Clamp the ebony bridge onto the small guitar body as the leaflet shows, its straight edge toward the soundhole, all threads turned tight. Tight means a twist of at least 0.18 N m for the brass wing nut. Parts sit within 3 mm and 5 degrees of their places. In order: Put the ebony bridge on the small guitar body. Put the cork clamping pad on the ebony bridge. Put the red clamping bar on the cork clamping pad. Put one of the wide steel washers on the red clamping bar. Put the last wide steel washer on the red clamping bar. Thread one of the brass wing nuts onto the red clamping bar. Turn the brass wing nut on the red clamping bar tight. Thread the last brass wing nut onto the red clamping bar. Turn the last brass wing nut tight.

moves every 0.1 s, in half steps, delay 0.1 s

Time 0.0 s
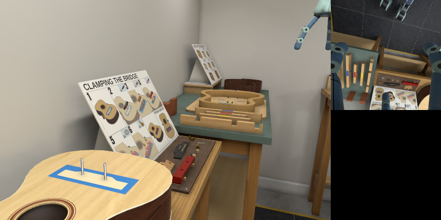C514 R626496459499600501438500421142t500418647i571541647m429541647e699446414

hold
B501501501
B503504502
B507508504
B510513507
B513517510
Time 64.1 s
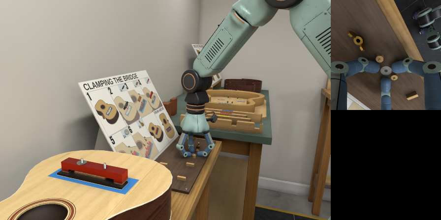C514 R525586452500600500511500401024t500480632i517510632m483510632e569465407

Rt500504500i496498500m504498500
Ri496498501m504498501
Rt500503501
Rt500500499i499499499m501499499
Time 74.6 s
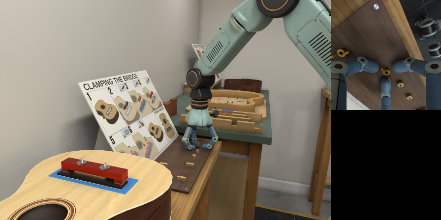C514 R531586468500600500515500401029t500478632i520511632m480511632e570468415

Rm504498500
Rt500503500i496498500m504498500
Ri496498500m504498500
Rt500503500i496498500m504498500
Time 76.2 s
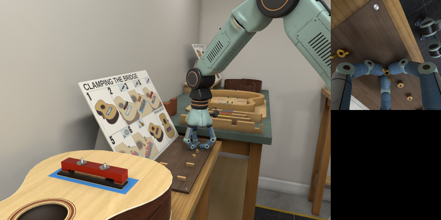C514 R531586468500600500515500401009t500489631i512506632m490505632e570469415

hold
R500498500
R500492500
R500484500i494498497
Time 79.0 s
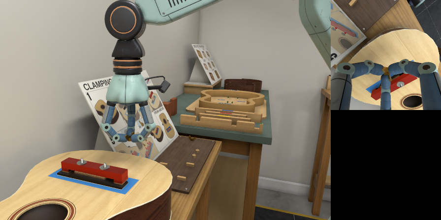C514 R479549384500600501501501400009t500489632i512507632m490506632e563462381

R455502429500504500500
R468502446
R484502472
hold
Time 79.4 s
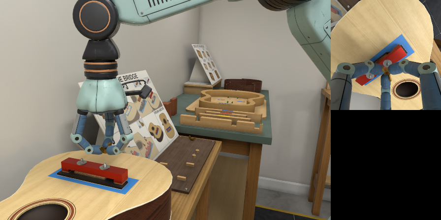C514 R470549370500600501499501400009t500489632i512507632m490506632e555468376

R500500500498500501500
hold
R500502500
R501510502
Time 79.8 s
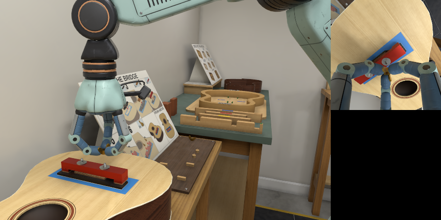C514 R470549369500600500499500400009t500489632i512507632m490506632e554468375

R500520503
R500522503
R501518502
R500510500
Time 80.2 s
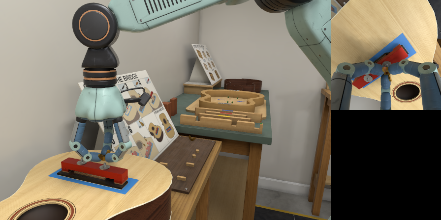C514 R470553370500600500499500400009t500489632i512507632m490506632e553469375

R500506500
R500506500i494499497
R500508500
R500508500
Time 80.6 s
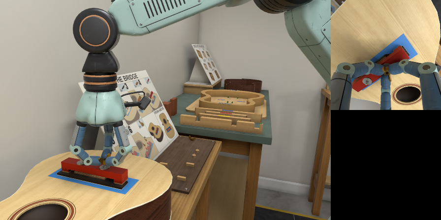C514 R470555370500600500499500400009t500489632i512507632m490506632e553469375

R500506500
hold
hold
R501502502500524500500
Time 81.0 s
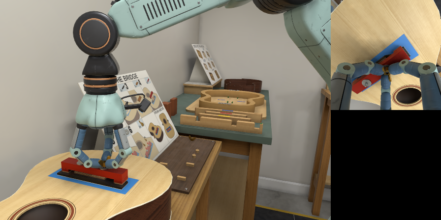C514 R470556370500600500499500400009t500489632i512507632m490506632e553469375

R501502502500554500500
R501500502500582500500t500502498i495497497m504497497
R501500502500604500500
R503502500500614500500i495497497
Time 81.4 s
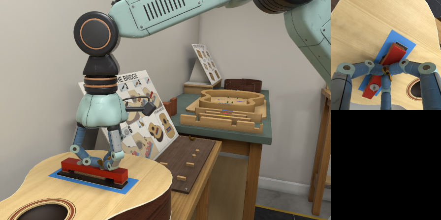C514 R470556370500600500454500411009t500489632i512507633m490506632e553469376

R503500500500610500500t500502499
R501500502500592500500
R500500500500566500500
R500500500500538500500
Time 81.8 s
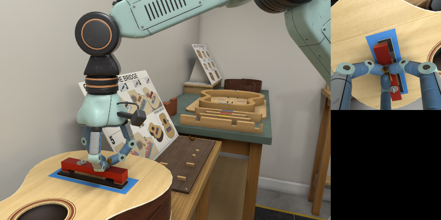C514 R471556370500600500406500465008t500489632i513506632m490505632e553469376

hold
hold
Rt500501499i496499498m503499499
R500496500i498500500m501500500
R500494500t500499500i501500500m499500500
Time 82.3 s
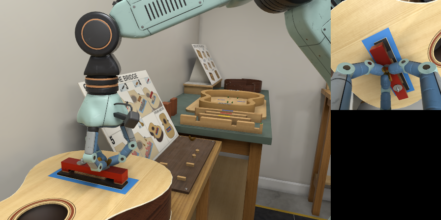C514 R471556370500600500403500475009t500489632i513506632m490505632e553469376

R500492500500498500500t500497500i503501500m497501500
R500490500500484500500t500495500i504502499m496503499
R499490498500468500500t500482500i514509499m486509500
R499490498500446500500t500480505i522514512m477514511
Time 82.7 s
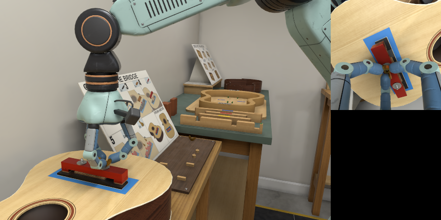C514 R471554370500600500404500470014t500486632i515507633m488506632e554469376

R499490498500428500500t500477513m476514515
R500490500500424500500t500483513i514509511
R500494500500436500500
R500496500500462500500
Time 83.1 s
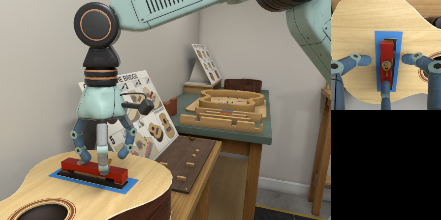C514 R471552369500600500429500430068t500459644i537521645m463521646e554468376

R499500498500486500500
Rt500498500
R500500500
R499500498
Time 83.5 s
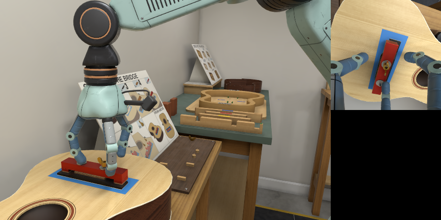C514 R470552369499600500442500418075t500455647i540523647m460523647e554468375

R485500493
R475500486
R486500473
R502500459
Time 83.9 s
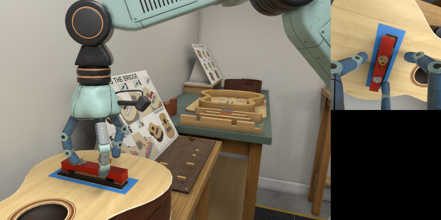C514 R467552367500600500442500419076t500454647i540523647m460523647e552470375

R506500451
R498500450
R477502462
R459502478
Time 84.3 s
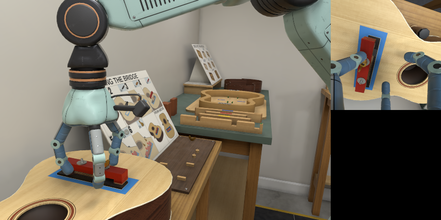C514 R467552357500600500442500419078t500451647i540523647m460523647e551471371

R455502510t500504500
R467500536t500505500
R494500549t500503499
R523500542
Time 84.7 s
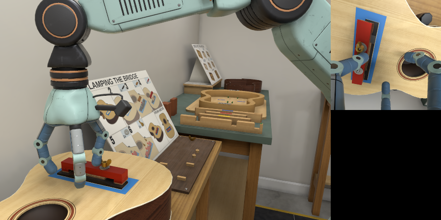C514 R460552360500600500442500419074t500457647i540523647m460523647e545477370

R541500519t500497500
R547500493t500495501
R530500466t500495501
R505500452t500497500
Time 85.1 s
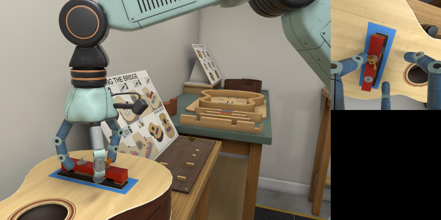C514 R467552362499600500442500419075t500455647i540523647m460523647e551471373

R477500462
R457500482
R458502513t500504500
R468502538t500505500
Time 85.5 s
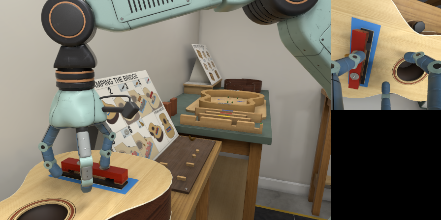C514 R462552356500600500442500419078t500451646i540523647m460523647e547475369

R494502549t500504500
R522500543
R543498518
R547500490t500496501
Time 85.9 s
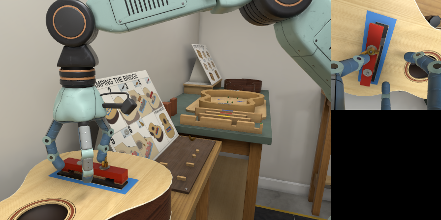C514 R463552364499600500442500419073t500458646i540523647m460523647e547475372

R528500464t500495501
R502500452
R474500464
R458502486
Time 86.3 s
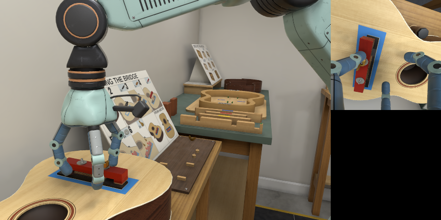C514 R467552357499600500442500418078t500450647i540523647m460523647e551471371

R459502515t500504499
R468502541
R497502550t500503499
R527500540t500499500
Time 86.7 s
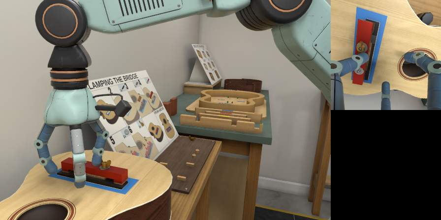C514 R460552361500600500441500419074t500456646i540523647m460523647e545478370

R545498514
R547500486t500496501
R527500463t500496501
R500500453t500498501
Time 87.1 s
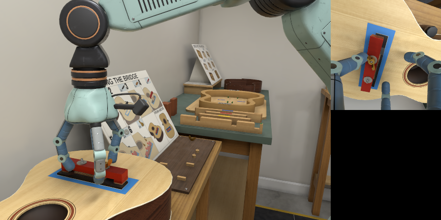C514 R468552362499600500442500419076t500454647i540523647m460523647e551471373

R471500467
R455502489t500503500
R459502518t500504499
R471500541t500505499
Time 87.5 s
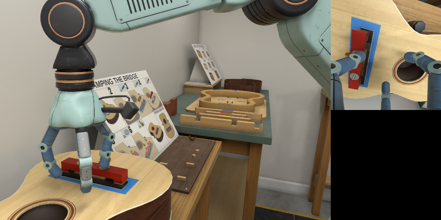C514 R462552356500600500442500419078t500451647i540523647m460523647e547475369

R500502547
R528500539
R544500513
R542500487t500495501
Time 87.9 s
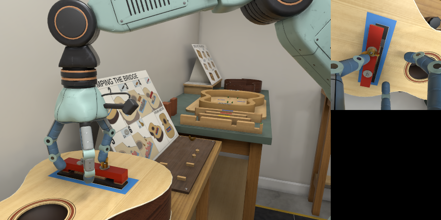C514 R464552364499600500442500419073t500458646i540523647m460523647e547475372

R527500473t500495501
R512500476
R511498522
R516496565t500504500
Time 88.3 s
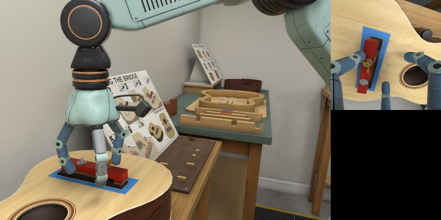C514 R468552360499600500442500418078t500450647i540523647m460523647e552470372

R515498558
hold
R500500500
hold
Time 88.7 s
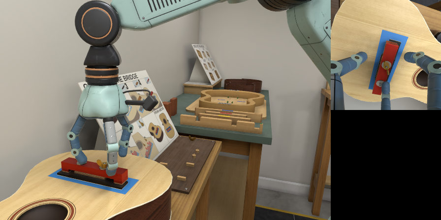C514 R471552369499600500442499419076t500453647i540523647m460523647e554468376

R498500501500498500500t500505496i495497495m505497494
R500502500500478500500t500511491i490494488m511494487
R500504500500458500500t500512488i489493487m511494487
R500504500500448500500t500512490i490494491m510494492
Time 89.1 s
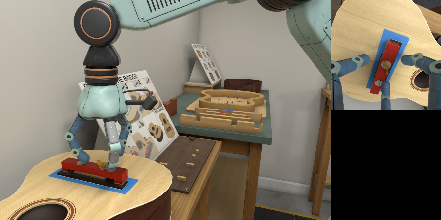C514 R471552369499600500452500412058t500462641i532518639m469518638e554468375

R500506500500450500500t500509494i491495496m508495497
R500508500500448500500i497498499m503498499
R500508500500448500500t500503499i496498500m503498499
R502510499500448500500t500500501i499499499m502499499
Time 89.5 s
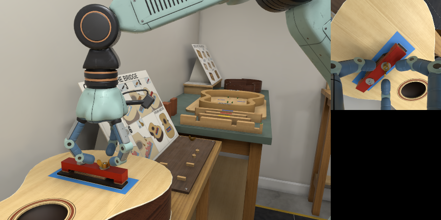C514 R471553369500600500488500401038t500472633i523513633m477513633e554468375

R500512497500452500500t500497502i493496497m507496497
R499512498500470500500t500502500i499500500m501500500
R500508500500490500500t500504499
R500504500500498500500
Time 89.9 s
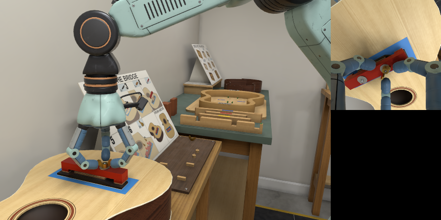C514 R471556369500600500516500401033t500473634i520511632m481511632e553469375

Rt500502499
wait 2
Rt500505500i496497500m504497500
hold
Ri496497500m504497500
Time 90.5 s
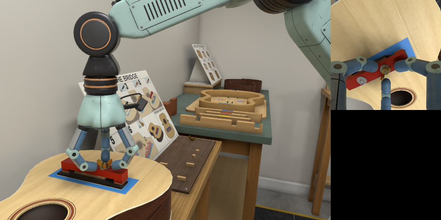C514 R471556369500600500517500401031t500477633i521512633m480512633e553469375

Rt500503500i495498500m504498500
Rt500503500i495498500m504498500
Rt500503500i495498500m504498500
Rt500504500i496497500m504498500
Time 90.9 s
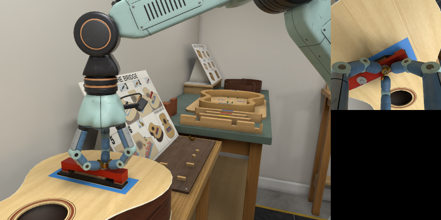C514 R471556369500600500517500401019t500482633i515509633m485509633e553469375

Rt500504500i496497500m504497500
Rt500504500i500499500m504497500
Rt500504500m505497500
Rt500499499m505497499
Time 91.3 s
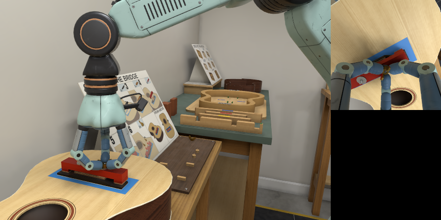C514 R470556369500600500517500401011t500487633i512507633m489507634e553469375

Rt500499499m505496499
Rt500502498i497498498m503497497
Rt500507497i493496495m506495494
Rt500510495i489494492m510493491
Rt500509495i490493492m512492489
R503500500500510500500
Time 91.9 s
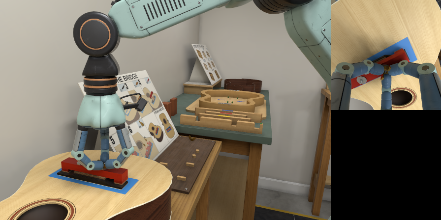C514 R470556369500600500517500401008t500488632i509507632m491507634e553469375

R503500500500526500500i492492493m512491489
R501500502500540500500
R501500502500550500500
R501500502500560500500
